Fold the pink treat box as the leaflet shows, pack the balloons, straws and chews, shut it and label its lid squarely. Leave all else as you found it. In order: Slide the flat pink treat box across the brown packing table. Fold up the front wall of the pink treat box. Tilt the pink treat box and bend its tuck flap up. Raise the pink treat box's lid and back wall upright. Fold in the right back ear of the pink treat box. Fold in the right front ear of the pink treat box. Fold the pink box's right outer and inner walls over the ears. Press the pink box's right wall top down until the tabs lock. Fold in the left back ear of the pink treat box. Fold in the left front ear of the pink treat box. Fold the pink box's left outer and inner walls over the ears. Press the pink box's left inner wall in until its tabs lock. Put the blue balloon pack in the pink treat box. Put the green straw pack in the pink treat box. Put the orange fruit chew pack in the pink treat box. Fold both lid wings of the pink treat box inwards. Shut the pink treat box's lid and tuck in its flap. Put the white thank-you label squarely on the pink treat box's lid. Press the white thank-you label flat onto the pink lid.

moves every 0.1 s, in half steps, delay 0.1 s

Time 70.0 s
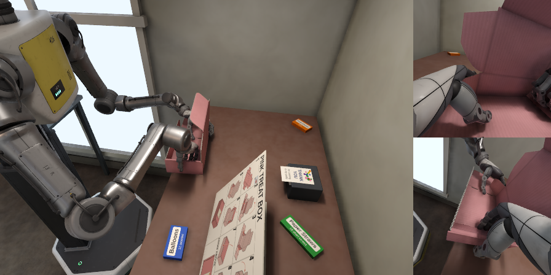C540 R473682422488599490535514593043t513520634i525573636m507583635r489595631e422636332 L488686472514562423402518496069t513485634i524398635m507401635r488405631e369659511

R502500494506486492500t501509499r500498500
R500500494508488494500t500507499i499495499
R500500494509488492500t500504500i499494499m500498500
R500500494509488492500t500503500r500499500
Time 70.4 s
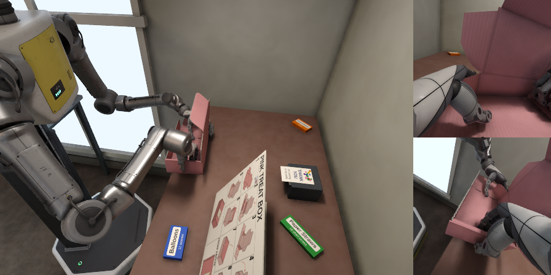C540 R474682421494600494526507596033t515529633i525574636m506582635r489593631e421634329 L488686472514562423402518496069t513485634i524398635m507401635r488405631e369659511

R498500493508488494500t500502500i500493499m500498500
R498500493508490494500t500502500i500493499m500498500r500499500
R500498494508494494500t500502500i500493499m500498500
R498496496508496496500t500504499i499492498m500497499r500499500
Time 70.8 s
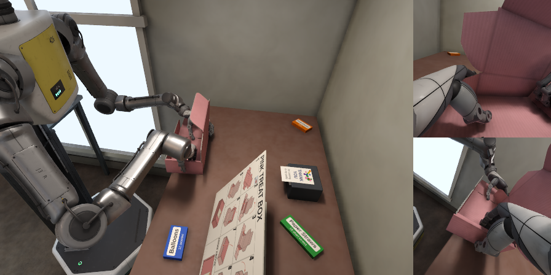C540 R474682420500600500518500598028t515531633i525572636m506579635r489593631e419634325 L488686472514562423402518496069t513485634i524398635m507401635r488405631e369659511

R500496497510498498500t500505499i499491498m500497500r500498500
R500496497508500499500t500505499i499491498m500497500
R500494497508500499500t500505499i499491498r500498500
R500494497510500498500t500507498i499490497m500497499
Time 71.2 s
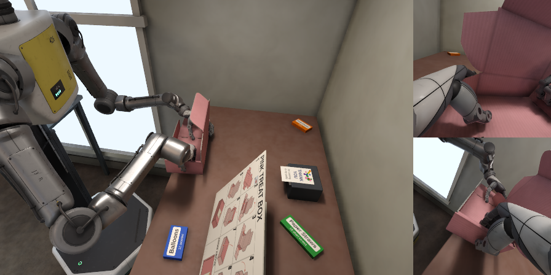C540 R474681420501600506517494598021t516535633i525569636m506575635r489591631e417634323 L488686472514562423402518496069t513485634i524398635m507401635r488405631e369659511

R500494497510500498500t500508498i499489497r500498500
R498494496510500498500t500509497m500497499r500498500
R500492497511500499500t500510497i498488497r500498500
R500492497511500499500t500511497i498487496m500498500r499498500
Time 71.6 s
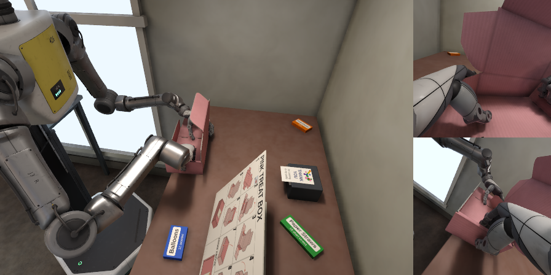C540 R474681419503599513517486598018t516537633i526569636m506572634r489589631e415634321 L488686472514562423402518496069t513485634i524398635m507401635r488405631e369659511

R500492497508502499500t500511497i498486496m500498500r499497500
Rt500513496i498485496m500498500
R500496500503500500500t501514495i498484495m500497499r500497500
Rt501516494i498483494m500496499r500497500
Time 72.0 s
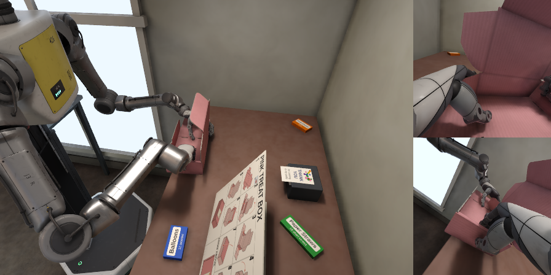C540 R474680419503598518518481597016t516537633i525567636m506571634r488586631e413634320 L488686472514562423402518496069t513485634i524398635m507401635r488405631e369659511

R500498500t501517494i497483494r500497500
Rt501518493i497482493r500497500
Rt501520493i497481493m500497499r500497500
Rt501521492m500496499r500497500
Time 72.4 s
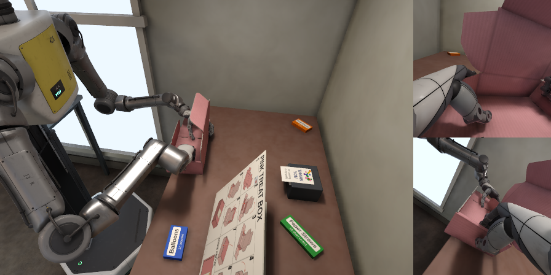C540 R474680419503598519517481597015t517538633i525567636m506570634r488581631e413634320 L488686472514562423402518496069t513485634i524398635m507401635r488405631e369659511

Rt501522492i497480493r500497500
Rt502523491i497479492m500495499r500497500
R500496500503500500500t502524490i497478491r500496500
R500494500507500498500t502525489i497477491m500494498
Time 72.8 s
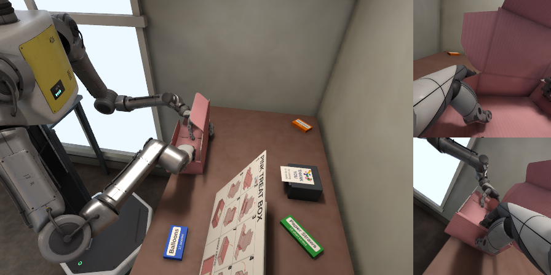C540 R474680419503598520517480596014t517538633i525567636m506569634r488577631e413634320 L488686472514562423402518496069t513485634i524398635m507401635r488405631e369659511

R500494500t502526489r500496499
R500494500t502526489r500496499
Rt502526489
Rt502526489
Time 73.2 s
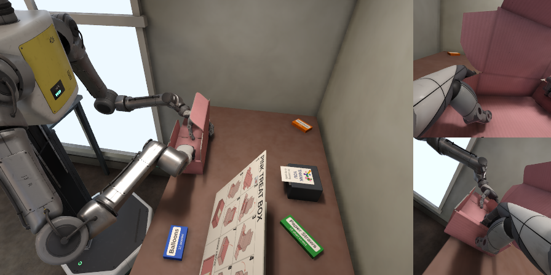C540 R474679419504597522517478596007t517540633i525562635m506565633r488573630e412634319 L488686472514562423402518496069t513485634i524398635m507401635r488405631e369659511

Rt501525489i497482493r500498500
Rt501526489m500497500
Rt501526489
Rt502527488i497481492r500498500
R500500503t501527488m500497499
Rt501527488
Rt501527488r500499500
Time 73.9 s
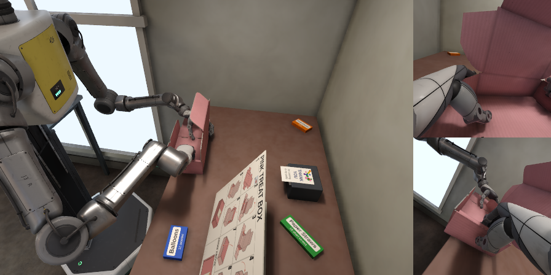C540 R474679419504597522517478596007t517540633i526561636m506565634r488569630e412634319 L488686472514562423402518496069t513485634i524398635m507401635r488405631e369659511

Rt501527488r500499500
Rt501523490i497484494
R500498503496500502500t500510497i499493498m500499500
R500496506493500502500t500499500i499500500m500501500r500501500
R500496506490498502500i499501500r500502500
R499498504489498501500m500501500r500502500
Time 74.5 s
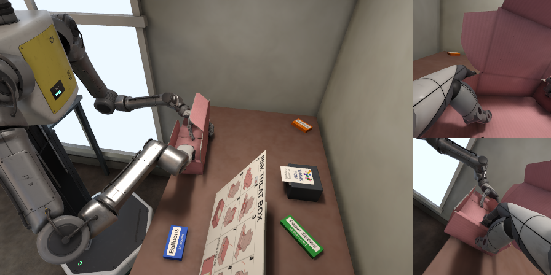C540 R474679419503598519518481596010t516537634i526562636m506565634r488569630e414634320 L488686472514562423402518496069t513485634i524398635m507401635r488405631e369659511

R500502503487500502500t500501499i500502499m500502500r500502500
R500502503489500504500t500499499i500503499m500503500r500503500
R502502504490500502500t499496500i500506500m500505501r500505500
R500502503489500501500m500503501r500503501
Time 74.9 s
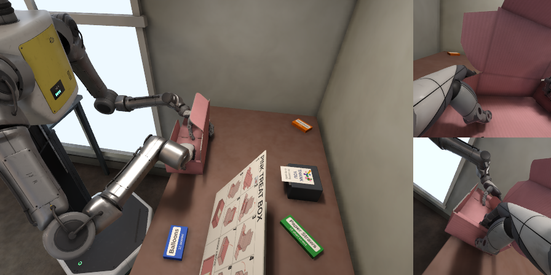C540 R474679419502599511517489598014t516536633i525565635m506568634r488572630e416633322 L488686472514562423402518496069t513485634i524398635m507401635r488405631e369659511

R499502502489504501500t499494501i500507500m500505501r500505501
R497500500490508502500t499492501i500508500m500508501r500507501
R496500499492510504500t498490501i500510500m500511501r500510500
R495502496492512504500t499492500
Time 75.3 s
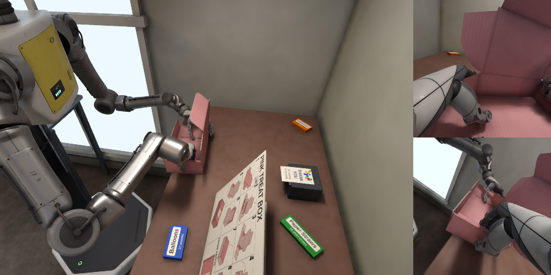C540 R474680419501600504521496598031t515528634i525574635m506576635r488580631e417634323 L488686472514562423402518496069t513485634i524398635m507401635r488405631e369659511

R495502496490512502500m500503500r500503500
R495502496490512502500m500499500
R494502498490512502500r500498500
R494502498489512504500t500499500i499501500
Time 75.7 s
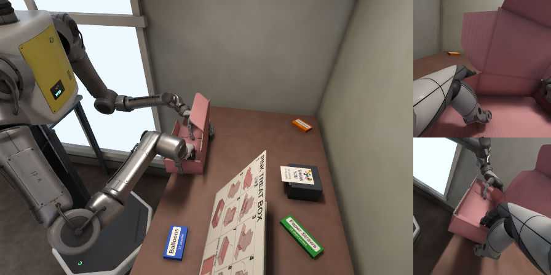C540 R472680417499600498529502596042t514522634i525579636m506580636r488584631e416635324 L488686472514562423402518496069t513485634i524398635m507401635r488405631e369659511

R494498500488514505500t499496500i499504500m500504500r500502500
R496496505485518508500t499493500i500508500m500508500r500507500
R496494507482522509500t498490500i500510500m500510500r500510500
R497492510482522509500t498489500i500511500m500510500r500511500
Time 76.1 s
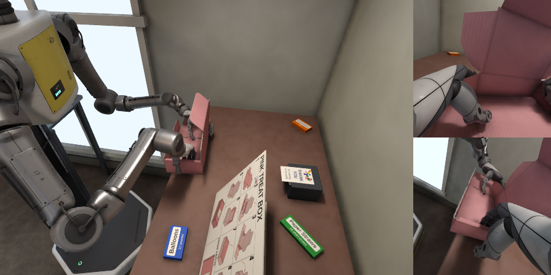C540 R471680417494599489540513591053t513517634i525585636m506586636r488588631e418637329 L488686472514562423402518496069t513485634i524398635m507401635r488405631e369659511

R497492510482522509500m500507500r500507500
R497492510481524510500r500502500
R498492509479524509500
R497492510481522510500
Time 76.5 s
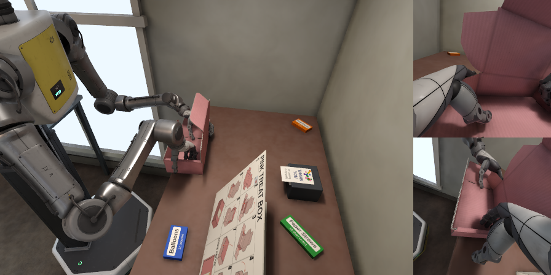C540 R470678418485596478553527580070t512508634i525594636m506594636r488596631e422638336 L488686472514562423402518496069t513485634i524398635m507401635r488405631e369659511

R498492509482522509500
R496492507482522509500
R496492507481522510500
R498492509481524510500
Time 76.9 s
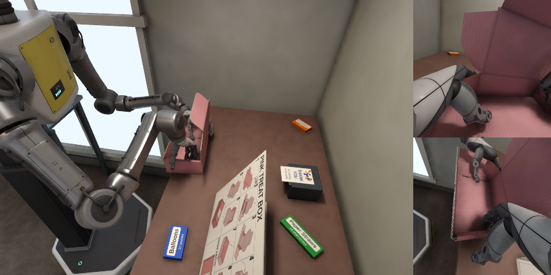C540 R469676419475592469563540566071t512507634i525594636m506594636r488596631e427638344 L488686472514562423402518496069t513485634i524398635m507401635r488405631e369659511

R499494510484528510500
R501496511488532511500e518496534
R502498513491534511500r500497500e529484519
R504498514494536510500e538472508
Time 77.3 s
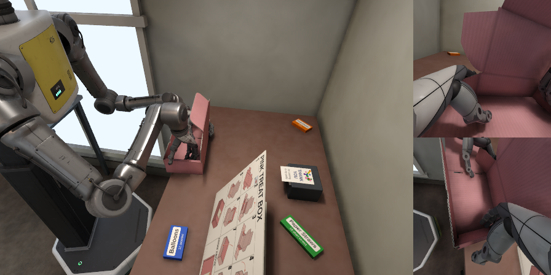C540 R468675421461586467571551548071t512507634i525594636m506594636r489598631e431637351 L488686472514562423402518496069t513485634i524398635m507401635r488405631e369659511

R505498512494538510500r500495501e540466502
R505496512495538512500e538464501
R502498507496528507500r499494501e527474499
hold
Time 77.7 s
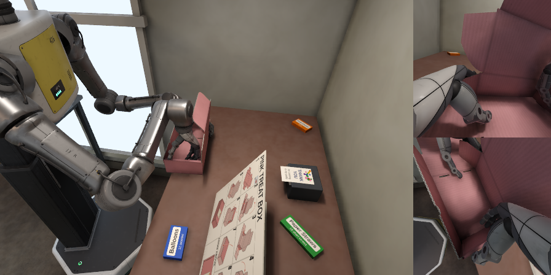C540 R468674425447581475577558526071t511507634i525594636m506594636r490597632e438630351 L488686472514562423402518496069t513485634i524398635m507401635r488405631e369659511

hold
R500504497502504491500r499494500
R501510496506508481500r498494500
R500512494507508477500
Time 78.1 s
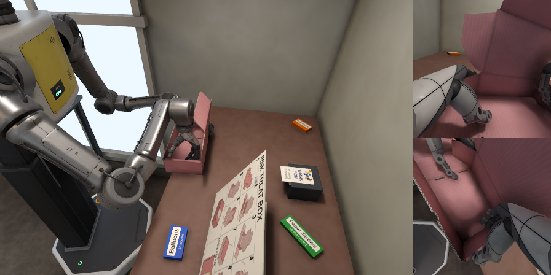C540 R469674425449583478580555523071t511507634i525594636m506594636r490595632e437631349 L488686472514562423402517497069t513485634i524398635m507401635r488405631e369659511

R500514494505506478500
R500516494505504478500
R498520493505504478500
R495522493503502484500r499501500
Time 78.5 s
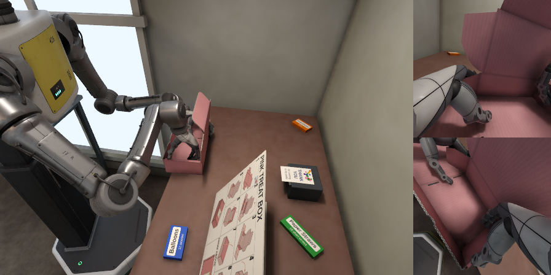C540 R470675425461591484588542522077t511501633i525594636m506594636r489592632e434633346 L488686472514562423402518497069t513485634i524398635m507401635r488405631e369659510

Rt501511501i500498500m500499500r500503500
Rt501517501i500494500m500497499
Rt502523500i500491500m500495499r500503500
Rt502523500i500494500
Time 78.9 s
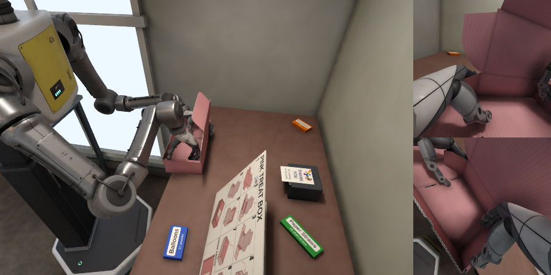C540 R470675425463591484589540521075t510500633i525590636m506592635r489594632e434633347 L488686472514562423402518496069t513485634i524398635m507401635r488405631e370659510

R494528492t501520500i500498500m500499500
R495532493t501517500i500502500m500502500
Rt501514501i500504500
Rt501512501i500505500m500503501
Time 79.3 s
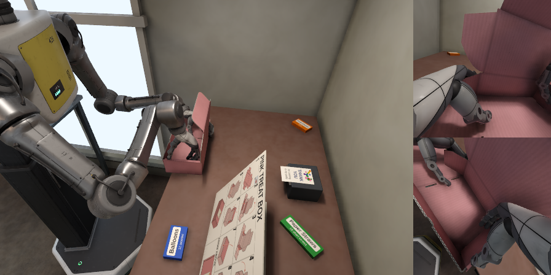C540 R470675425462591484589541521072t511501633i525587636m506591635r489595632e434633347 L488686472514562423402518497069t513485634i524398635m507401635r488405631e370659510

R494532492t501511501i500504500
Rt501511501
Rt501516501i500499500m500499500
R491534492t502520500i500496500m500498499
R491536492t502523500i500495500m500497499
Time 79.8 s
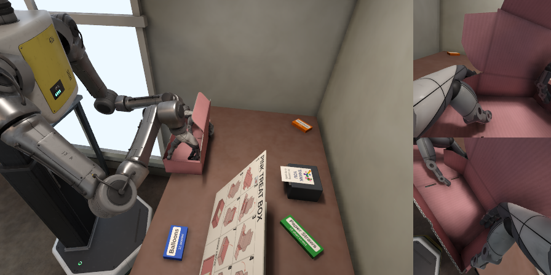C540 R470675425462591483589541521076t510499633i525591636m506593636r489595632e434633347 L488686472514562423402518496069t513485634i524398635m507401635r488405631e369659510

R491538492t502522500
Rt502519500i499500500m500501500
Rt502516501i500503500
Rt501514501i500504500
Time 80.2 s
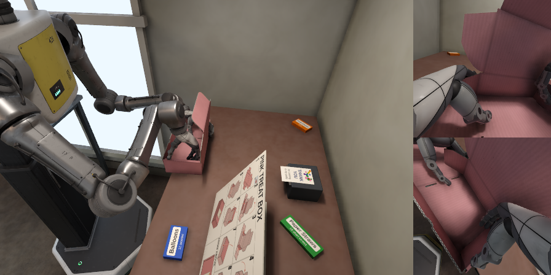C540 R470675425461591483588542521074t510500633i524588636m506591635r489595632e434633347 L488686472514562423402518496069t513485634i524398635m507401635r488405631e370659510

R492534491503500490500t501512501i501504500m500502501
R491524492500496503500t502515501i500501500
R490512494497492516500t502519501i500498500m500499500
R493500496495490522500t502520500i500496500
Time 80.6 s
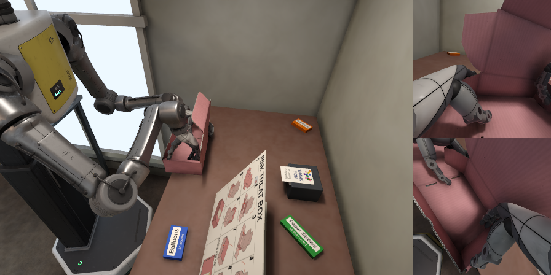C540 R469676425456588481585548522074t511502633i525591636m506593636r489596632e436632349 L488686472514562423402518496069t513485634i524398635m507401635r488405631e369659510

R495490496495486522500t501515500i500498500e531468503
R498492493502478510500t500507500i500501500m500501500e531458479
R499498486508468496500t499497500i500503500e512468461
R497504482512464489500t499495500i500501500m500498500r499493500 L496522499
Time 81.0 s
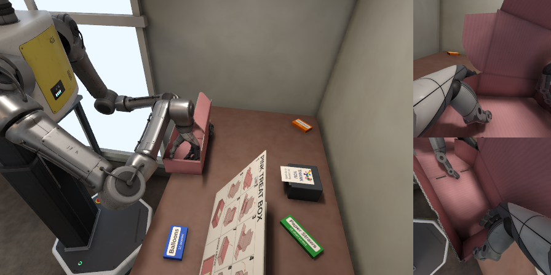C540 R468674424448581473576558530058t513516634i525590636m506592635r489597631e441626347 L488686472514562423402517496070t513486634i524398635m507401635r488405631e369659510

R497506482512464486500t499492500i500503500m500501500r499496500
R499506486510470488500i500504500m500503500r499498500
Rm500503500
Rt500498500
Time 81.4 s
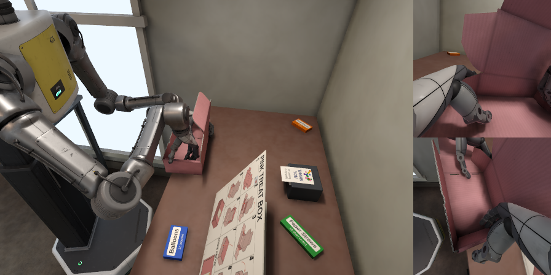C540 R468675421462587469571549551069t512509634i525594636m506594635r489594631e439625340 L488686471514562423402518496070t513486634i524398635m507401635r488405631e369659510

Rr498500500
R500500500501496498500
R500502494504486495500
R499506489508476491500r499500500
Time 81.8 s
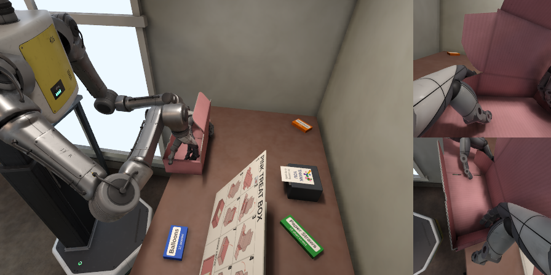C540 R468675421465588469569547555071t511507634i525594636m506594635r488595631e439625339 L488686471514562423402518496070t513486634i524398635m507401635r488405631e369659510

R499508486509470489500
R497508485510468488500t500502500i500499500m500498500
R497508485512466489500t501504500i500496500m500495500r501500500
R500508487512468489500t501504500m500495500r501500500
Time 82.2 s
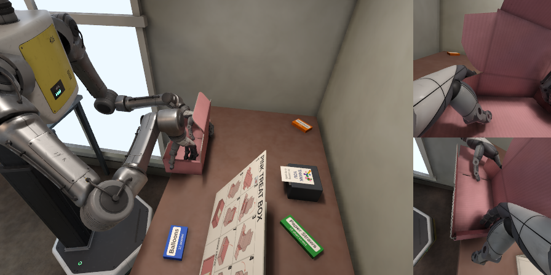C540 R468677418479593469558537573067t512509634i525593636m506592635r488595631e436623332 L488686471514562423402518496069t513486634i524398635m507401635r488405631e369659510

R504510493512474492500t501504500i500496500m500495500
R504512498512482495500t501504500i500496500m500495500
R506512500514484496500t501504500i500496500m500495500
R506512502514484496500t501504500i500495500m500495500
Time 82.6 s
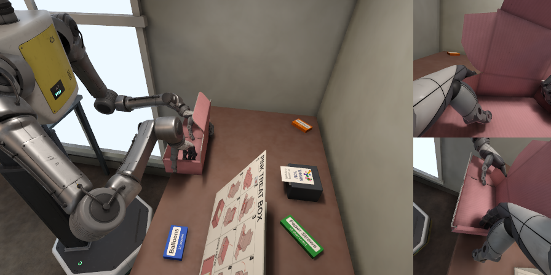C540 R470679417488596475547528584056t513514634i525588636m506586635r489595631e433623326 L488686471514562423402518496070t513486634i524398635m507401635r488405631e369659510

R507512501514484496500t501504500i500495500m500495500
R507512501513484498500t501504500i500495500m500495500
R507512501514484496500t501503500i500494500m500495500
R507512501512484495500t501503500i500494500m500495500
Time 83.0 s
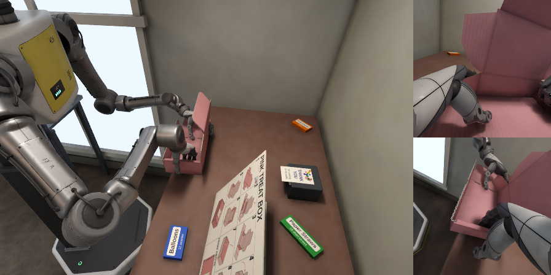C540 R471681417493598483537518591045t513519634i525581636m506579635r489595631e431622323 L488686471514562423402518496070t513486634i524398635m507401635r488405631e369659510

R508512499512484495500t501503500i500494500m500495500
R507510501513484498500t501503500i500494500m500495500
R506510502511486496500t501503500i500494500m500495500
R506508502508490496500t501503500i500494500m501500500
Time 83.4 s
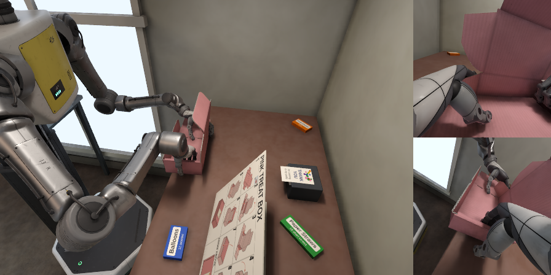C540 R473683418497600491527509596035t514522634i525573636m506573635r489595631e430621321 L488686471514562423402518496070t513486634i524398635m507401635r488405631e369659510

R503506503507494498500t501503500i500494500m500502500
R502504504503496500500t500503500i500494500m500502500
R500502503502496501500t500503501i500494500
R500502503t500503500i500499499
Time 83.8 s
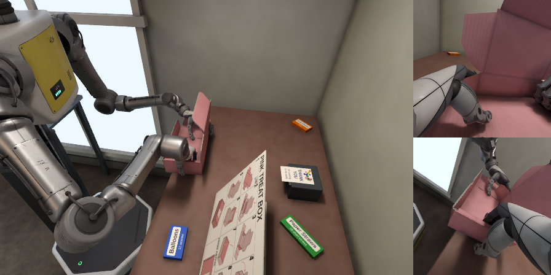C540 R473684418498600494523506597029t514526634i525567636m506575635r489595631e430621320 L488686471514562423402518496070t513486634i524398635m507401635r488405631e369659510

R500502503501498498500t501504500i500500499
R499504504501498498500t501505500
R499502504501496498500
R500502503t501504500
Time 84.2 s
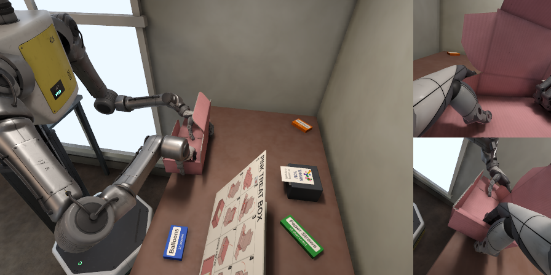C540 R473685419499600495522505598024t515531634i525567635m506575635r489595631e430621320 L488686471514562423402518496070t513486634i524398635m507401635r488405631e369659510

R502502504500498500500t501504500
R502502504502498501500
R500502503502496501500t501503500
R500502503t501503500
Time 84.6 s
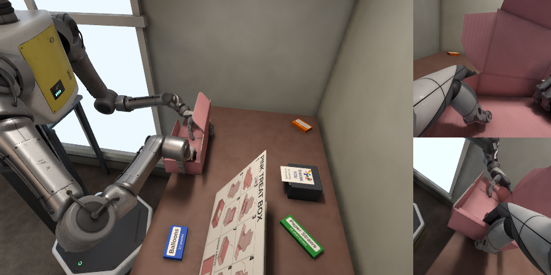C540 R473685419499600496520504598020t516535634i525567635m506575635r489595631e430621321 L488686471514562423402518496070t513486634i524398635m507401635r488405631e369659510

R500502503501498498500t501503500
R499502504501498498500t500499500
R500502503t501508497i499496499m500497499r500499500
R500500503502500501500t502518493i499490497m500494498r500497500
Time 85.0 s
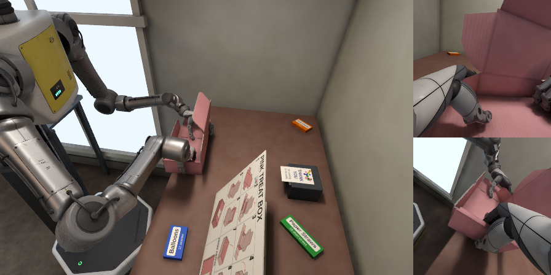C540 R473686419500600496518504598018t516536634i525566635m506574635r489595631e430621321 L488686471514562423402518496069t513486634i524398635m507401635r488405631e369659510

R502498501506500500500t503529488i498485494m500491497r500496500
R502496501513500498500t503528488i498487495r500495500
R499496502515500497500t503526489i498487495r500495500
R499494504515500497500t502524490m500498500r500495500
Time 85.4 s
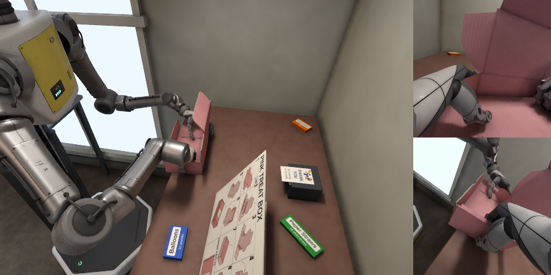C540 R473686419500600503518497598005t517542632i524561634m506565632r489589631e428621318 L489686472514563423402518497069t513486634i524398635m507401635r488405631e369659511

R499494504515500497500t502523490i499488495r500495500
R500494506515500497500t502524490i499487495r500495500
R499494504515500497500t502524489m500498499r500495499
R499494504515500497500t502524489i498486494r500495499
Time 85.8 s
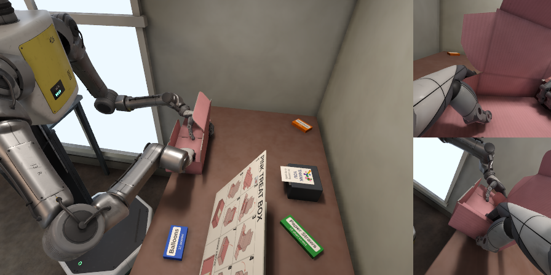C540 R473686418502599513518487597005t517542633i525562634m506565633r489583631e424621315 L489686472514563423402518497069t513486634i524398635m507401635r488405631e369659511

R500494506517498496500t502524489i498486494r500496500
R502494504514500496500t501524489r500497500
R502494504510500498500t501524489r500497500
Rt501523490r500497500
